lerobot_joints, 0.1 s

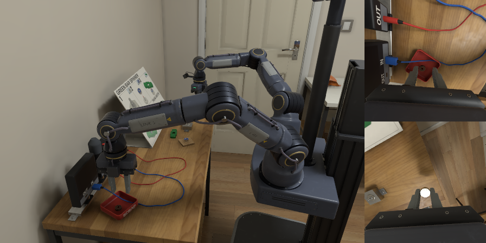R joints 46 50 68 82 -65 87 -146, 524 -310 68, 0 0 -100, -14 -99 0, 25. L joints 30 41 13 57 -27 77 -91, 544 481 70, 0 0 -100, -97 -26 0, 36. Torso joints 412. Base. Camera 118 1050 631, 32 -84 -43, -94 -34 -1
{"right_j1.pos": 45.5, "right_j2.pos": 49.7, "right_j3.pos": 68.4, "right_j4.pos": 82.1, "right_j5.pos": -64.6, "right_j6.pos": 87.3, "right_j7.pos": -145.7, "right_grip.pos": 23, "left_j1.pos": 30.5, "left_j2.pos": 40.5, "left_j3.pos": 12.6, "left_j4.pos": 57.1, "left_j5.pos": -27.5, "left_j6.pos": 76.6, "left_j7.pos": -91.4, "left_grip.pos": 33, "t1.pos": 411.7, "forward.pos": 0.0, "left.pos": 0.0, "turn_left.pos": 0.0}

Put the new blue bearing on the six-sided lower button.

{"right_j1.pos": 45.6, "right_j2.pos": 49.7, "right_j3.pos": 68.4, "right_j4.pos": 82.2, "right_j5.pos": -64.6, "right_j6.pos": 87.2, "right_j7.pos": -145.7, "right_grip.pos": 0, "left_j1.pos": 26.5, "left_j2.pos": 36.5, "left_j3.pos": 12.5, "left_j4.pos": 66.8, "left_j5.pos": -27.7, "left_j6.pos": 73.2, "left_j7.pos": -84.5, "left_grip.pos": 33, "t1.pos": 411.7, "forward.pos": 0.0, "left.pos": -0.1, "turn_left.pos": 0.0}
